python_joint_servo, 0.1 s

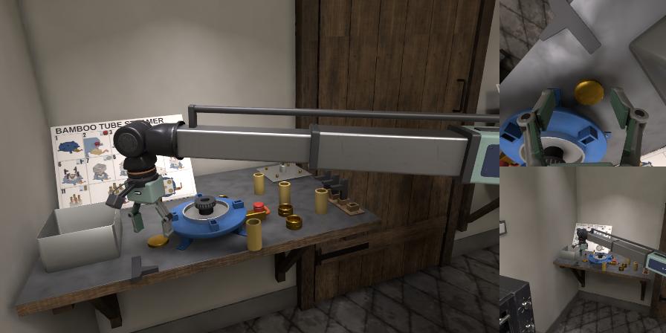R joints 26 94 255 252 -2 -94 -77, 910 -432 59, -3 -3 -100, 78 -63 0, 73. Torso joints 537. Base. Camera 891 293 430, -29 -90 -31, -95 32 -5
arm.servo_j([0.457, 1.633, 0.255, 0.252, -0.036, -1.643, -1.350])
arm.gripper.move(0.073)
torso.move(0.537)
base.move(0.000, 0.000, 0.000)

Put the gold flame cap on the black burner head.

arm.servo_j([0.486, 1.629, 0.255, 0.251, -0.003, -1.625, -1.290])
